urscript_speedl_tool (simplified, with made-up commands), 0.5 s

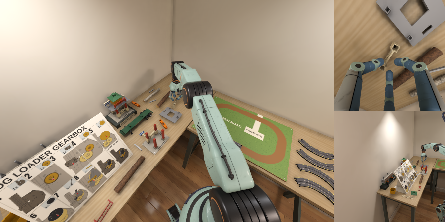R 65 653 725, 0 100 0, -94 0 35, 28, tips 0 -22 146, 19 11 146, -19 11 146. Base. Camera 719, 0 74 67, 100 0 0

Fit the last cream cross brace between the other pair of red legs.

speedl(in_tool([0.011, -0.001, 0.062, 0.00, 0.00, 0.00]), a=5)
rq_move(204)
set_thumb([0.000, 0.000, 0.000])
set_index([0.000, 0.000, 0.000])
set_middle([0.000, 0.000, 0.000])
set_base([0.000, 0.000, 0.000])
